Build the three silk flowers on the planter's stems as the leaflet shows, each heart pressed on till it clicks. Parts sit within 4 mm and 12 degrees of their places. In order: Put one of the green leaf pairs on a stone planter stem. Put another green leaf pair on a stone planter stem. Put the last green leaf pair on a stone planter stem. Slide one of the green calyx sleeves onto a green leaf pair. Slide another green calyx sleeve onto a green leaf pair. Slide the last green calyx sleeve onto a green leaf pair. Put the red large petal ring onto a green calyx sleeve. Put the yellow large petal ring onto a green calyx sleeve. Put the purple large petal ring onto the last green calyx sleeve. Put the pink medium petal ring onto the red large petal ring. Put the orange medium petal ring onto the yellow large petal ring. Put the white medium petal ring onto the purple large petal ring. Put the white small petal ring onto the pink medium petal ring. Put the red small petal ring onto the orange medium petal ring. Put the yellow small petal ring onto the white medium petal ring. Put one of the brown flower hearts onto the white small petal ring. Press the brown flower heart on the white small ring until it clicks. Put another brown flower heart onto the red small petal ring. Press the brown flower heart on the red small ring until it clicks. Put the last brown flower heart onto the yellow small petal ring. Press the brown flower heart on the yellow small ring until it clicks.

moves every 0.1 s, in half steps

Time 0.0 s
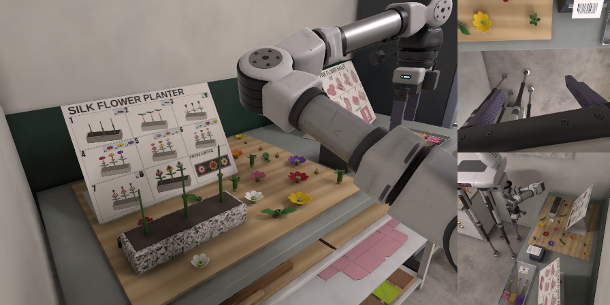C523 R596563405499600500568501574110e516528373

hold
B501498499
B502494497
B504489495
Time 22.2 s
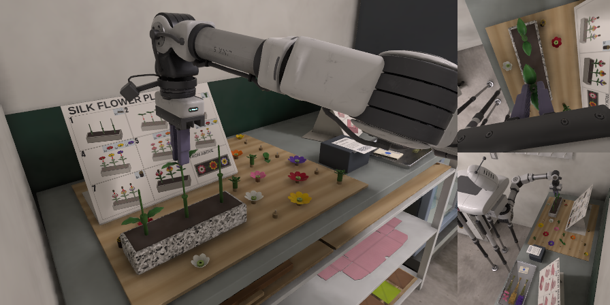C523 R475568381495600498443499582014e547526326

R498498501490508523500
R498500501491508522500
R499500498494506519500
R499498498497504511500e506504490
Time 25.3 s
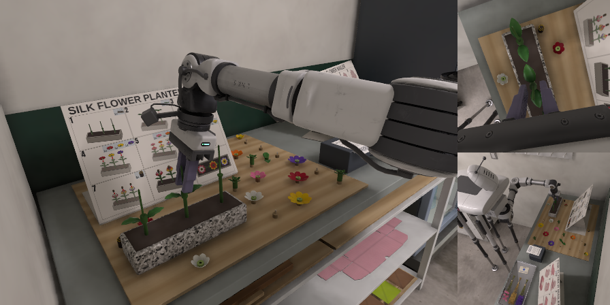C523 R475582382477597492449495586023e550530320

R502406504
R515430524500496500500
R530466550501490497500
R542498573502484495500
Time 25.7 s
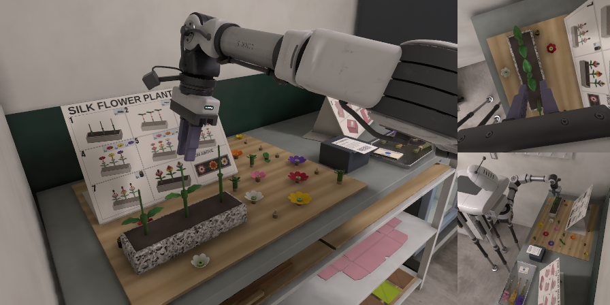C523 R478567387478597491446495584023e550523324

R549516587502478495500
R554526592502474495500
R556530591504472494500e458522544
R555532589505470493500e454534546
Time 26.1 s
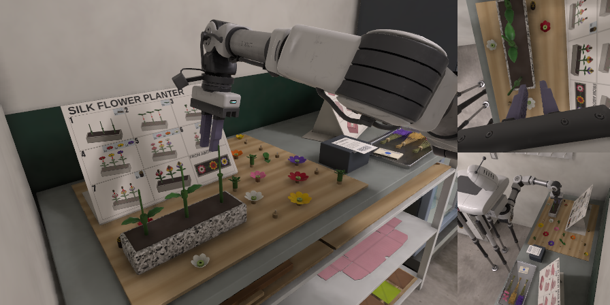C523 R489572405483598489431496573023e543523333

R553534590505468493500
R554534592505468493500
R554534592506468495500
R552536592506468495500
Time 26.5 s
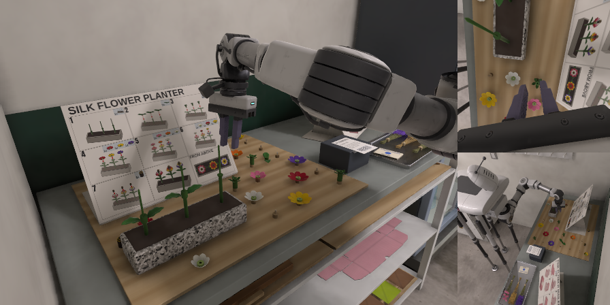C523 R501579424490599490416497555023e536525345

R552534592506468495500
R554534592508468494500
R554534592509468495500
R551536591507468496500
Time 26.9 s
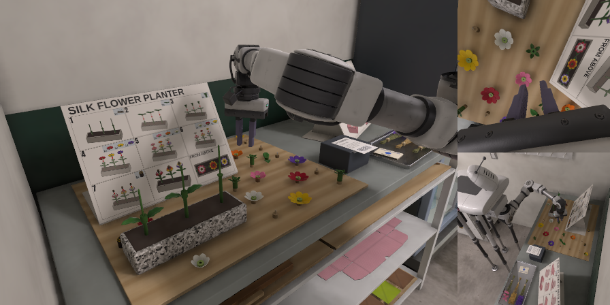C523 R512586444496600493406498533023e530527359

R552536592507470496500
R552538592507472496500
R550540589507472496500
R549544587505476497500
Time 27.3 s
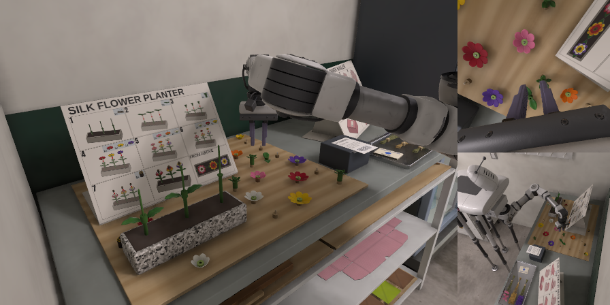C523 R523595463499600497401499512023e527530375

R546546580506480499500
R534544561504488500500
R521540536
R509524518
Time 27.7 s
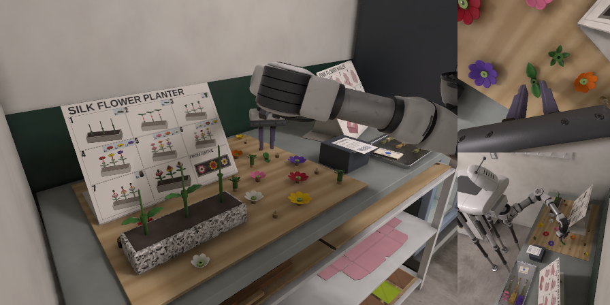C523 R531604476500600499400500503023e526535387

hold
R500500500
hold
R500502500
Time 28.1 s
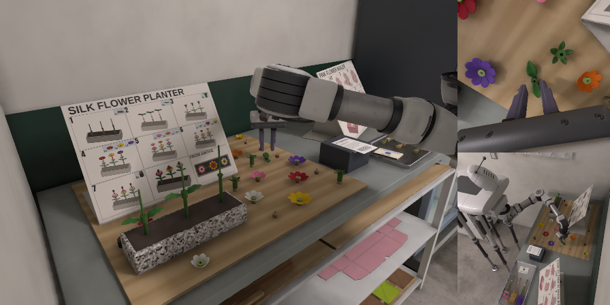C523 R531605477500600500400500503023e526535388

R498516501
R498532501500498500500
R498542501
R498538501
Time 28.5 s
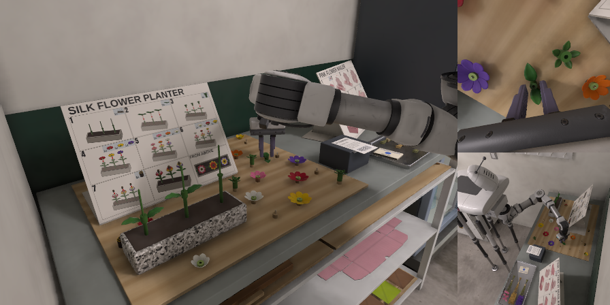C523 R531612477500600499400500502023e525538388

R500524500
hold
hold
R499498498500500500497
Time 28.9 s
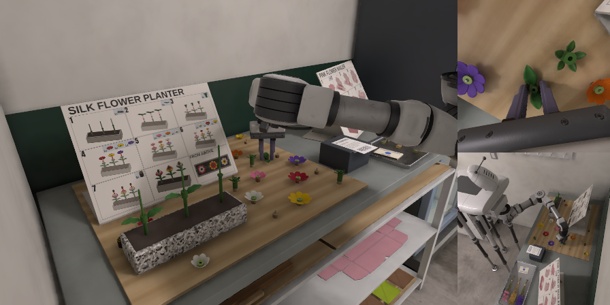C523 R531614477500600500400500502023e525540389

hold
R500500500
R500500500500500500497
hold
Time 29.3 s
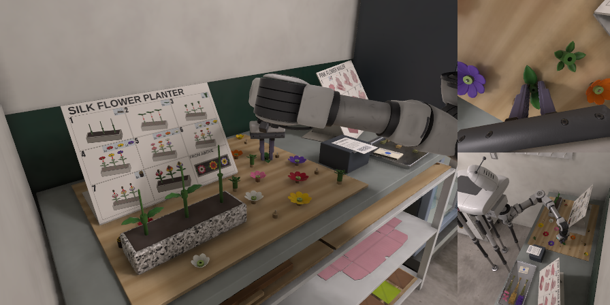C523 R531614477500600499400500502017e525540388

R500500500500500500497
hold
R500500500500500500497
hold
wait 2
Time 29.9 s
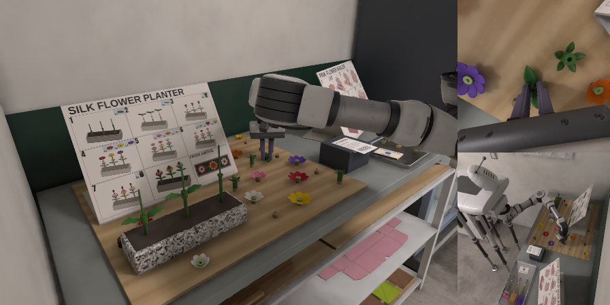C523 R531614477500600499400500502014e525540388

R500492500
R499482498500502500500
R491462482500506500500
R483446462500510500500
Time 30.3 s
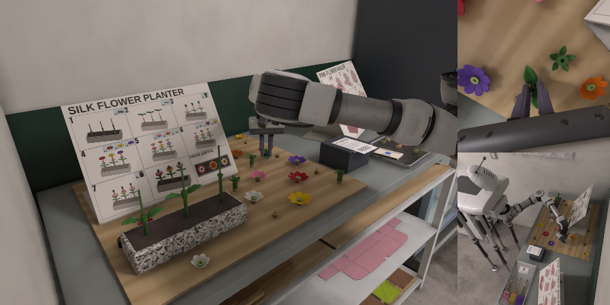C523 R530608475500600500400500505014e525538387

R473438439500518500500
R468438424500524500500
R464440417500528500500
R463442415500530500500
